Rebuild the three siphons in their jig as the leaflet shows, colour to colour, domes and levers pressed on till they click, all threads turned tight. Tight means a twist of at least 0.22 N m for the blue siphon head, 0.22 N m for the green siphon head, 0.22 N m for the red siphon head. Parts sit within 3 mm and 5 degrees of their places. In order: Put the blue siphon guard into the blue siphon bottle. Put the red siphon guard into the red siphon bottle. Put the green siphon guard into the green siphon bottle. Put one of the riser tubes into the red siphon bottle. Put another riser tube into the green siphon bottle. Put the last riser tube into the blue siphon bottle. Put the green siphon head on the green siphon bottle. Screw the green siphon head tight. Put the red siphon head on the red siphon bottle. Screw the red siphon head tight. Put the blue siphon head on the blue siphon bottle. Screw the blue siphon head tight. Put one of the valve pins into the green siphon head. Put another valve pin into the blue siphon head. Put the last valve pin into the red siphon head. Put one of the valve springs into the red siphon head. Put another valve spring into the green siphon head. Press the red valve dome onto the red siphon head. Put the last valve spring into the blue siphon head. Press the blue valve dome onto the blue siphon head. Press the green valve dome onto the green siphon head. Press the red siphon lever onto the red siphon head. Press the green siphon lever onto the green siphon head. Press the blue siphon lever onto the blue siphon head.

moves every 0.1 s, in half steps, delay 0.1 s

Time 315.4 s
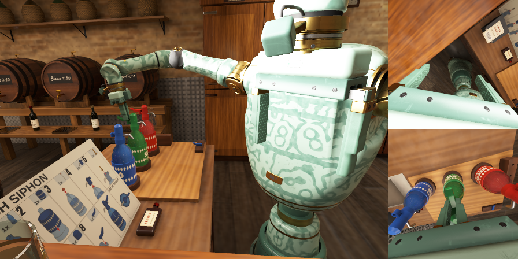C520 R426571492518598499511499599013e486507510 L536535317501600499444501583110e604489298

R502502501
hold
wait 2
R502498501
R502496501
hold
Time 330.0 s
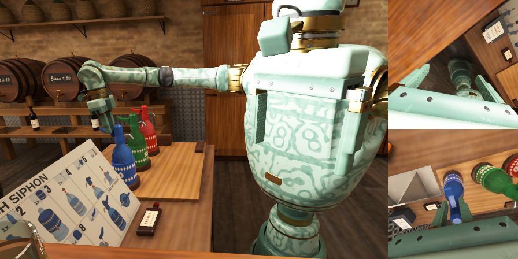C520 R422571452517598498511500599027e474525492 L535535318501600499444501583110e604489298

R500500500
hold
hold
R502494501
R502472501
R500446500
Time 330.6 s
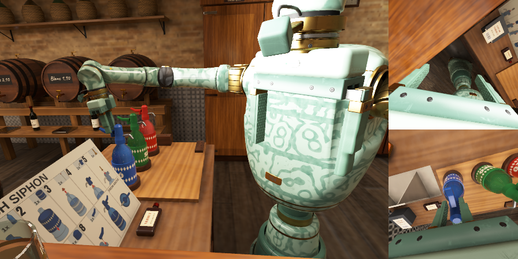C520 R422571452518598498511500599027e473525491 L535535318501600499444501583110e604489298

R503418499
R505402498
R520414496e509438499 Le500500500
R539440497
R573470496
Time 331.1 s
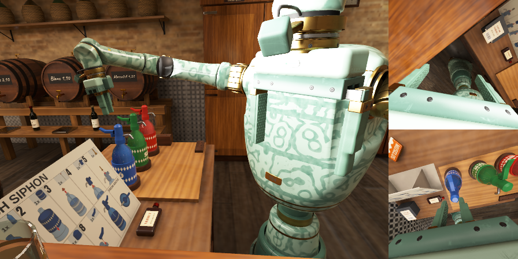C520 R423551451518598498511500599027e474513490 L535535317501600499444501583110e604489298

R600490493
R604498492
R594500492
R570500493
R546500495
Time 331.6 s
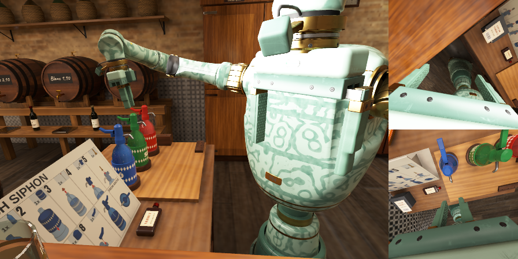C520 R446547450517599498511500599027e480514504 L535535318501600499444501583110e604489298

R524500498
hold
hold
hold
hold
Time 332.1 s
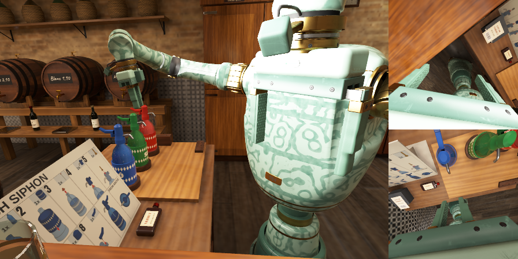C520 R452547449518598498511500599027e482516507 L535535318501600499444501583110e604489298

hold
hold
hold
hold
hold
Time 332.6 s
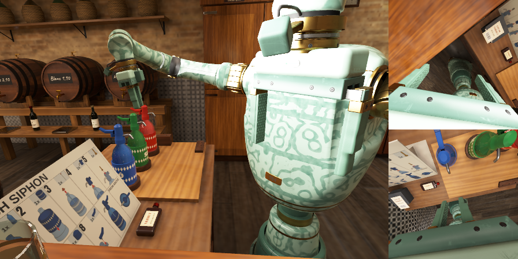C520 R452547449518598498511500599027e481516507 L535535318501600499444501583110e604489298

done
